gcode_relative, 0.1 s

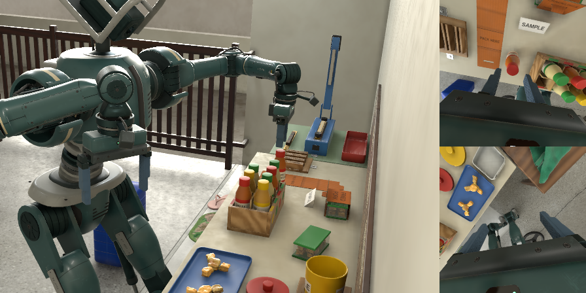R 359 -311 259, -1 -1 -100, -35 -94 1, 110. L 368 407 167, 0 0 -100, 27 -96 0, 48. Base. Camera 1011 -1000 703, -49 80 -35, 84 54 5

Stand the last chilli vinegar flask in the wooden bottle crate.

T2 G91 G1 X-0.1 Y0.3 Z-5.1
